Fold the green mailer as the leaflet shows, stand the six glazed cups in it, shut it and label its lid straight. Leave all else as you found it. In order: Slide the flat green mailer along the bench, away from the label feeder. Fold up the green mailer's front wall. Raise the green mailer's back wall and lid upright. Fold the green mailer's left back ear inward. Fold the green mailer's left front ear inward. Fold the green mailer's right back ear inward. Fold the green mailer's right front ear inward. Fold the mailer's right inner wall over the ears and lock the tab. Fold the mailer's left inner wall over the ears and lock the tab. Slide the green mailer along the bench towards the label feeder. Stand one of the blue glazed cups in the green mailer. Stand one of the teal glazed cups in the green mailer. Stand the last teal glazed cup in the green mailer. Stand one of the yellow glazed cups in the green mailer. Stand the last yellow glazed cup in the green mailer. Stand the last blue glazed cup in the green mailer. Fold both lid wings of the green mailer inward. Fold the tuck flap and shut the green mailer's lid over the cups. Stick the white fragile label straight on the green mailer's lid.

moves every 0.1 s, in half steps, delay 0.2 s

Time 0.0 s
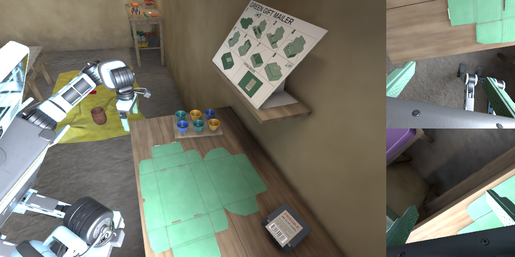C543 R454660292500600500507500600110e413616228 L439645415500600500494500400110e389617467

hold
R500496500 L500496500
R500486500e506510500 L500486500e508506500
R500472500e507512502 L500472500e513502499
R500462500e504500504 L499464501e511490498
R499454501e504488507 L499454501e510480496
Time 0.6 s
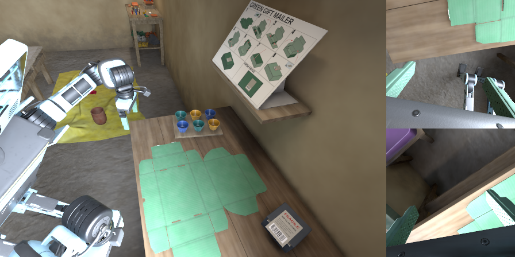C543 R454659292500600500507500600110e413616228 L439644415500600500494500400110e390617467

R499442501500500497500e502480509 L500444500499500499500e510474493
R500446500e502480509 L500446500e509470492
R501458499e501480507 L500458500e504470496
R500462500e501476507 L500460500e500464497
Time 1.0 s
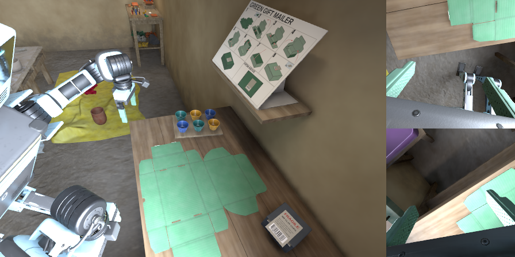C543 R454647292501600500507500600110e414614230 L439632415501600500494500400110e392613466

R500460500e500472508 L500460500e497458497
R500464500e500476506 L500464500501500499500e499462499
R500460500e500474508 L500460500e500460497
R501456501e498468507 L500456500e497456497
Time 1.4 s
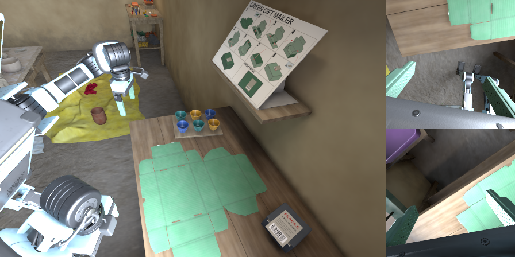C543 R454639292501600500507500600110e414609231 L439624415501600500494500400110e392606465

R500462500e498472507 L500462500e497460497
R500466500e498478507 L499466499e499464499
R500458500e497472508 L500460500e497460497
R500458500e497470508 L500458500e496456498
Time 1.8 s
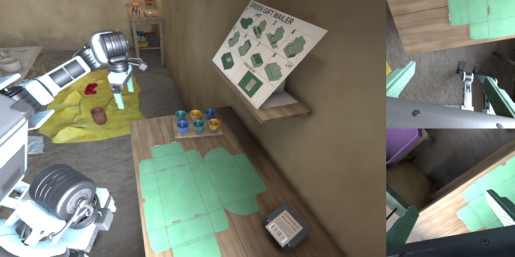C543 R454629292501600500507500600110e414603233 L439615415501600501494501400110e392597464

R500460500e497474511 L500458500e497458497
R500468500e495478510 L500466500e496460498
R500480500e495484510 L503478500e494464500
R501496501500500503500e499502511 L503496500500500503500
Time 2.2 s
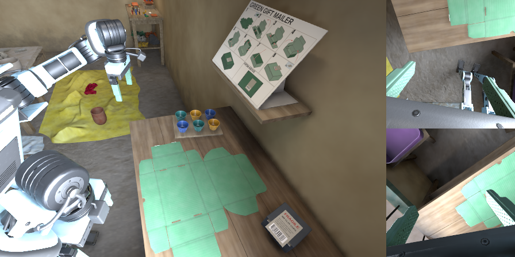C543 R454620292501600500507500600110e413597235 L439606415501600501494501400110e391588464

hold
R500502500
hold
R499496499
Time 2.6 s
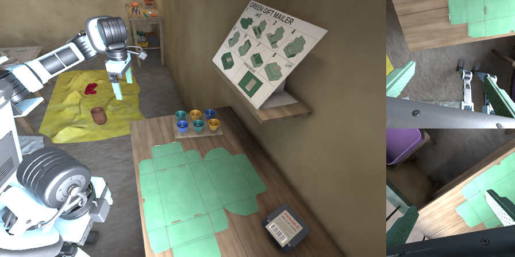C543 R454620292499600500507500600110e413597236 L440605415499600501494501400110e390584464

hold
B505501505
B515502515
B529505529
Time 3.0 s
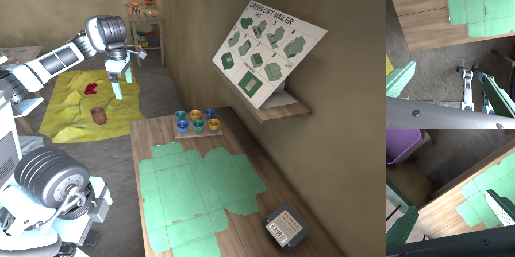C543 R454619292500600500507500600110e413596236 L439604415500600501494501400110e390584464

B542508542
B552510553
B558512559
B561513563
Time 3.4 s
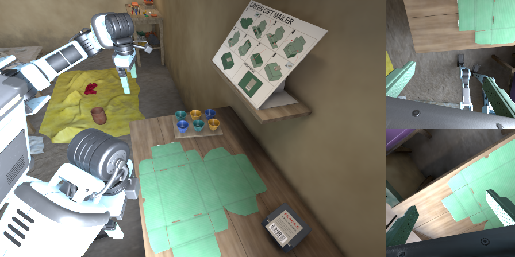C543 R467619303500600500500500600110e431596245 L443604425500600501502501400110e391584470

B560512562
B556511558
B549510550
B539508540
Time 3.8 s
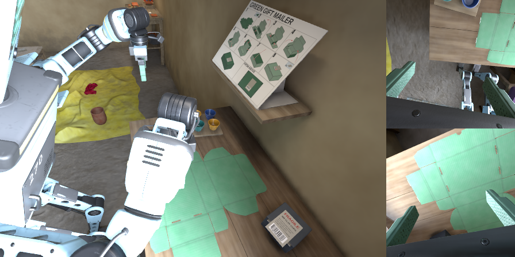C543 R497619334500600500481500598110e471596270 L451604450500600500520501402110e391584484

B526505527
B513502513
hold
hold
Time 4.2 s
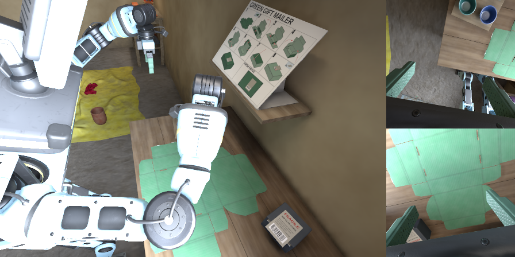C543 R514620360500600500469500595110e496596291 L454605468500600500533500406110e389584493

hold
hold
hold
hold
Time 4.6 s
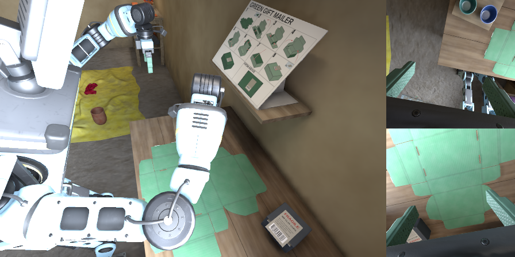C543 R513619359500600500469500595110e496596292 L453604467500600500533501406110e389584494

hold
hold
hold
hold
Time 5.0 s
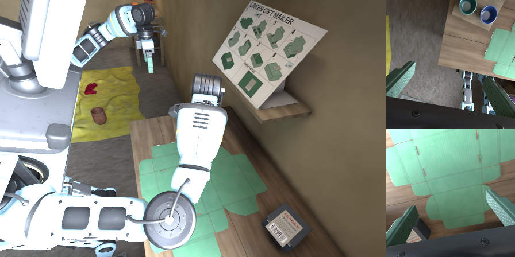C543 R514619359500600500469500595110e497596292 L453604468500600500533501406110e389584494

hold
R501502501500498497500
R505504506500496494500
R508508509502494493500
R509510513502492490500
R513512518502490485500
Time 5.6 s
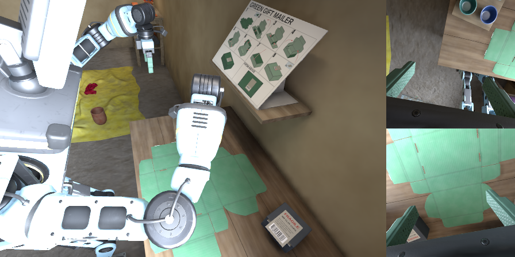C543 R515620360503600500467500594110e497596292 L453604467500600500533501406110e389584494

R517514522502486482500
R519516524503482479500
R520516528503478476500e500498503
R521514532502476472500e500496503
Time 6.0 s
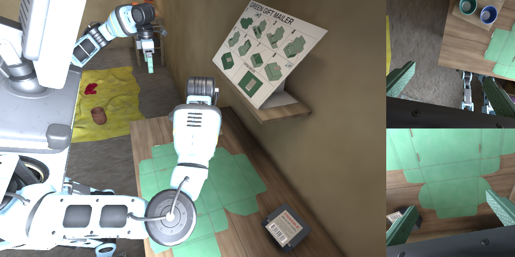C543 R518623364514599503459503591110e497597293 L453604468500600500533501406110e389584494

R522512537502472469500e500498503
R523512541502468466500
R522510545499462463500
R517508549499458460500
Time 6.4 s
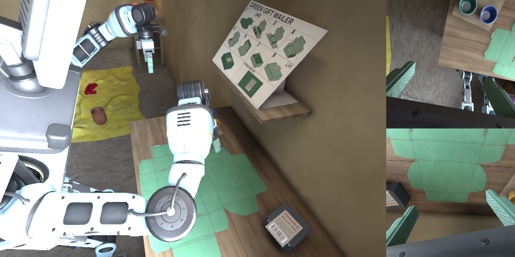C543 R522626371534594508443513581110e497597294 L453604468500600500533501406110e389584494

R514504555498454456500
R508500560497450455500
R498496564494446452500
R491492567493442447500
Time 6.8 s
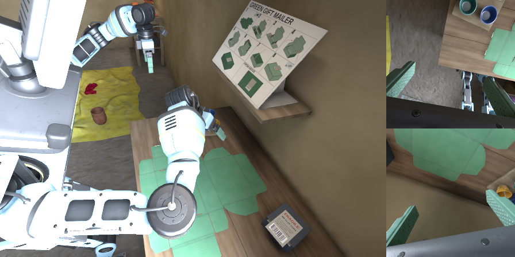C543 R526627381553582519429531563110e497598295 L453604468500600500533501406110e389584494

R485486567490440444500e500494500
R479478564490438441500e500488494
R477470558489436437500e501488486
R478466547489438434500e501486475
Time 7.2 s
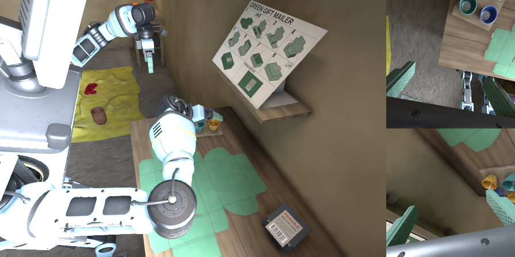C543 R524625397569557545430567523110e497598297 L453604468500600500533501406110e389584494

R480458534489440434500e499478469
R478460523487442434500e498476462
R474464513487444434500e497474457
R461480508482444435500e497480457
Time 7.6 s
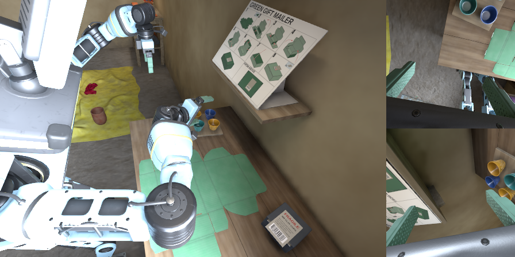C543 R520618406565532569461592494110e497595292 L453604468500600500533500406110e390584494

R443488505481442434500e495480461
R417504507481436437500e494482473
R386522508482430441500e497490481
R354542508482424444500e499496499
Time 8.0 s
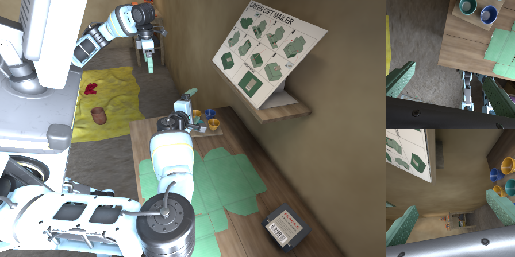C543 R509613408537515591523594475110e496590284 L453604468500600500533500406110e390584494

R329558501485418447500e502504509
R317568487486416451500
R319584466484416455500
R329582447484416455500
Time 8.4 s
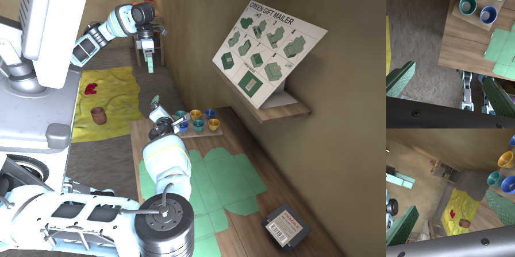C543 R481620409495520598566574488110e495588283 L453604467500600500533500406110e389584494

R345590429483418454500e502514533
R367592415486420454500e503518530
R393594405486422454500e503522527
R418592399487424453500e501520528
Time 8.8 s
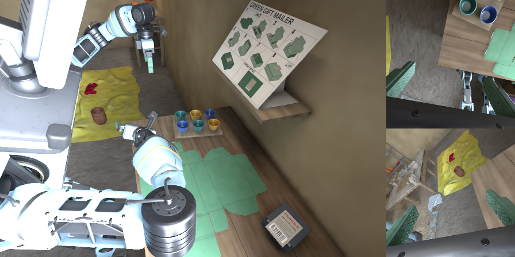C543 R442641397447544572583544534110e496591288 L453604468500600500533500406110e390584494

R443586401489428451500e501516528
R464582403490432453500e501516526
R484576410491436451500e500514527
R503568419493440453500e500512527
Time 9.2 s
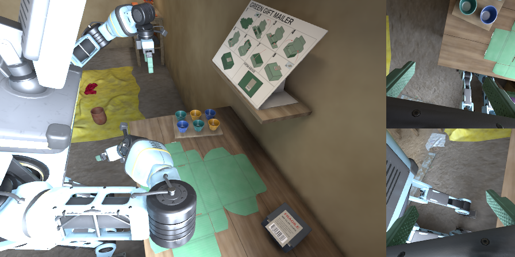C543 R426661375438571534565522573110e497595294 L453605468500600500533501406110e390584494

R517560429495444453500e499514525
R527550441497448455500e497512524
R534540454498452456500e497510524
R539534465499456457500e497512524
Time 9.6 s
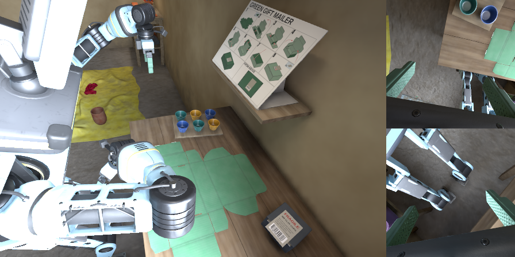C543 R426674360454589509537509593110e497598299 L453605468500600500533501406110e390584494

R541526474501462459500e497512521
R543516485504466459500e497510521
R540510491504468462500e497508521
R537504496503472465500e496510520
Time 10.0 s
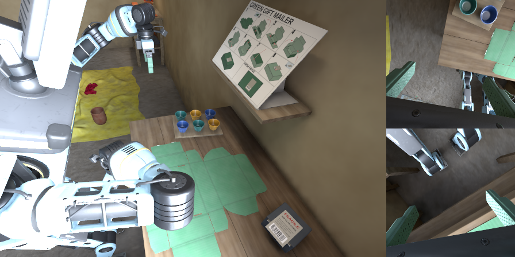C543 R435682351487599499503502600110e496601303 L453604468500600500533501406110e390584494

R534500502506476468500e496510514
R531498505506480471500e496510517
R528494507506482473500e499506514
R524490508504484478500e498508510
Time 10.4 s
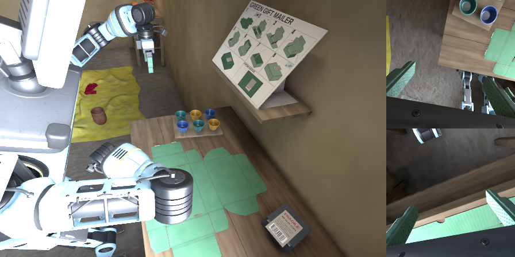C543 R443682351513599502483500599110e495603307 L453604468500600500533500406110e389584494

R521490508504486480500e497506508
R517492507505490482500e500506508
R512494505504492486500e498506507
R510494505503494489500e500504506
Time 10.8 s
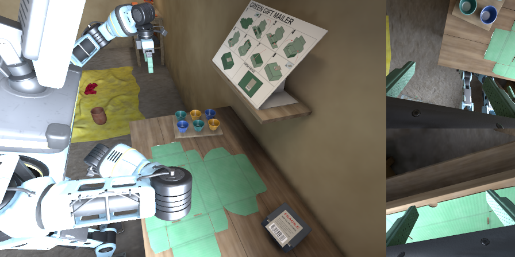C543 R448681353527596507473500596110e495604309 L453604468500600500533500406110e389584494

R507494505503496492500e500500506
R504498502502498496500e500502503
R503498503
hold
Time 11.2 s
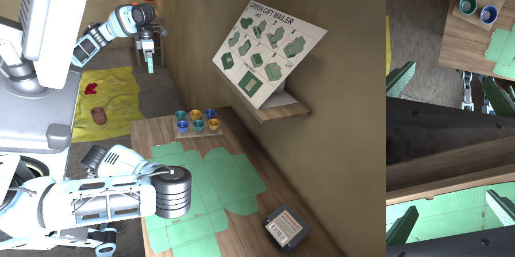C543 R450679354535593512468500595110e495605311 L453604468500600500533501406110e389584494

R500500500
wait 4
L503502500
L510506499500502497500
L520510495502504496500
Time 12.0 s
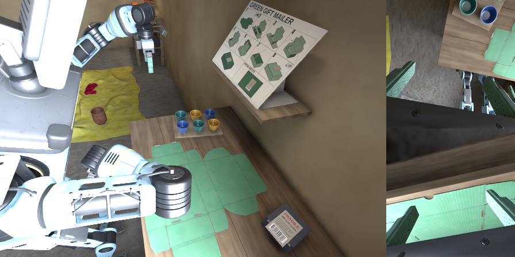C543 R450679354535593512468500595110e495605311 L453604468500600500533501406110e390584494

L529512493502506493500
L537518491502508490500
L544522490502508487500
L553526487502510487500
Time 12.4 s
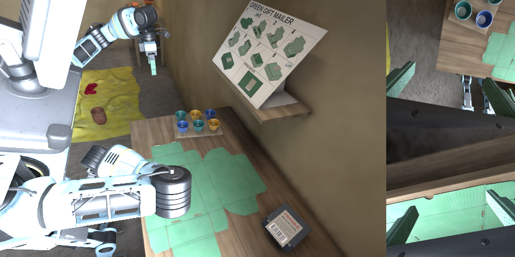C543 R450679354535593512468500595110e495605311 L458607466504600501529500404110e392585493

L563530484502514485500
L571536480504518480500
L576538474505520479500e537528491
L582540469506522476500e539534489
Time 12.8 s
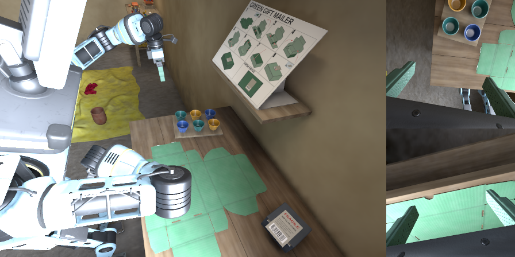C543 R450679354535593512468500595110e495605311 L470613463514599502520499402110e397587492

L588544464506524473500e537532488
L590546457506528471500e542538484
L593548448506530471500e541546482
L594546440508532466500e542550478
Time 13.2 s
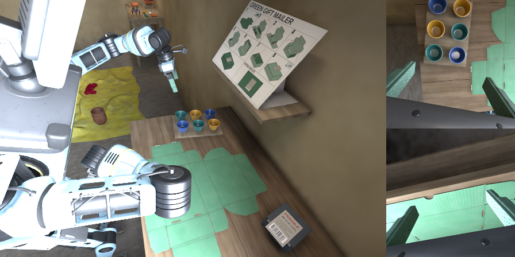C543 R450679354535593512468500595110e494605311 L489622456532595503503502400110e405593490

L595548429508536464500e544554474
L591548419508538461500e541560471
L586542410508540458500e537566467
L578540398508542455500e533574462
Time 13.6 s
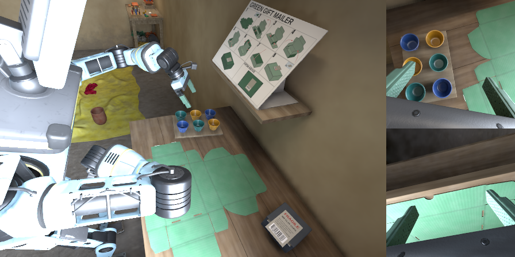C543 R450679354535593512468500595110e495605311 L506631445551586498482508402110e415603485

L570538386508544452500e531580456
L559532377508544449500e524584452
L545520374509544447500e518582449
L534506379509540444500e513578448
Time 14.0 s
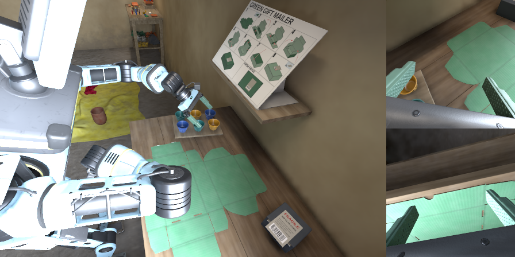C543 R450679354535593512468500595110e495605311 L524640423572567483458524413110e422619477

L527486395512534438500e508568452
L523462415516530434500e505552461
L519442437522528432500e505532469
L514430455526526431500e504516480
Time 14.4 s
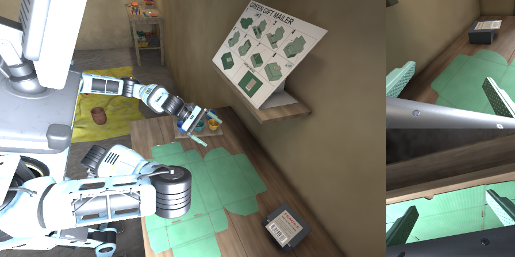C543 R450679354535593512468500595110e495605311 L533641395587532461450554433110e426635466

R500500500 L506426465532524428500e506502489
L495432467535524428500e509496495
L484440464541528431500
L474456462546530435500
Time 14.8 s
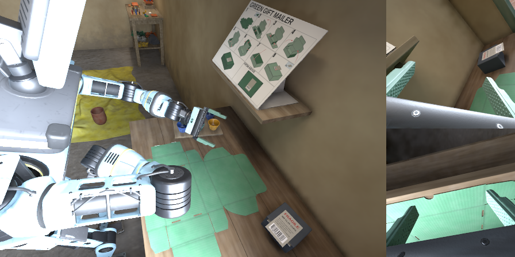C543 R450679354535593512468500595110e494605311 L535628386586501449471583453110e427638461

L465474461550532439500
L460498461553534445500e511484501
L455518459555536448500e513486496
L453540459558538454500e513486494
